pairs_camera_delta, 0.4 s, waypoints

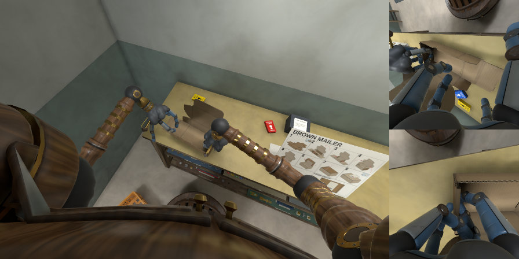R 117 101 957, 1 40 92, -22 -89 39, 0, tips 0 33 112, 20 1 179, 3 18 181, -15 1 180. L -127 -13 910, 56 55 62, -79 58 21, 140, tips 0 140 162, 20 0 179, 0 -20 179, -133 0 166. Base. Camera 917, 0 -49 -87

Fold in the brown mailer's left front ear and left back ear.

R: position x=+1 y=+6 z=+9 rotation rx=-0.9 ry=+0.8 rz=-0.6 thumb thumb_x=+0 thumb_y=-1 thumb_z=+14 index index_x=-4 index_y=-5 index_z=-2 middle middle_x=-5 middle_y=-10 middle_z=-3 ring ring_x=+7 ring_y=+1 ring_z=-2 | L: position x=+4 y=-3 z=+4 rotation rx=-0.1 ry=+0.4 rz=+0.6 thumb thumb_x=+0 thumb_y=+0 thumb_z=+0 index index_x=+0 index_y=+0 index_z=+0 middle middle_x=+0 middle_y=+0 middle_z=+0 ring ring_x=+1 ring_y=+0 ring_z=+0 | base forward=+0 left=+0 turn_left=+0.0
